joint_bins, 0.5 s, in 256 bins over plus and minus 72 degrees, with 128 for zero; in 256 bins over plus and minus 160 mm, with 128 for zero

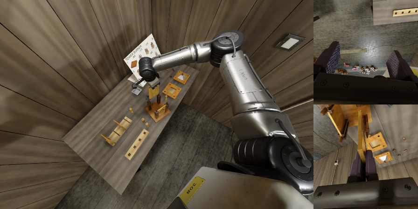R joints 94 46 -110 100 83 -83 -32, 529 -286 1114, -1 -21 -98, 100 -5 0, 5. L joints 160 68 -127 114 124 -108 44, 352 380 1467, 0 0 -100, 0 -100 0, 94. Torso joints 517. Base. Head -40 63. Camera 208 -41 1647, 35 -29 -89, -65 -76 0

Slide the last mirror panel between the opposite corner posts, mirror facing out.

126 127 127 128 125 130 129 1 128 128 128 128 128 128 128 255 128 128 128 128 128 128
